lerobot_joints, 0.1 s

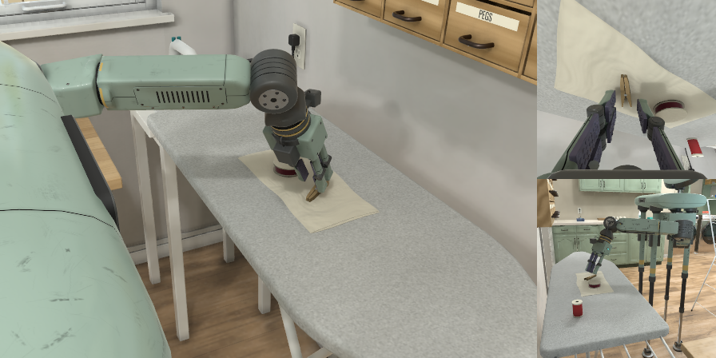R joints 26 107 88 90 100 75 -64, 450 -630 925, 26 -45 -85, 83 55 -4, 30. Torso joints 590. Camera -326 -158 1429, 78 -39 -49, -44 -90 1
{"j1.pos": 26.0, "j2.pos": 107.1, "j3.pos": 88.4, "j4.pos": 90.3, "j5.pos": 99.6, "j6.pos": 74.5, "j7.pos": -64.1, "grip.pos": 25, "t1.pos": 590.1}

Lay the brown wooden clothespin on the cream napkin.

{"j1.pos": 23.4, "j2.pos": 109.8, "j3.pos": 85.0, "j4.pos": 93.7, "j5.pos": 96.6, "j6.pos": 77.5, "j7.pos": -64.6, "grip.pos": 58, "t1.pos": 590.0}
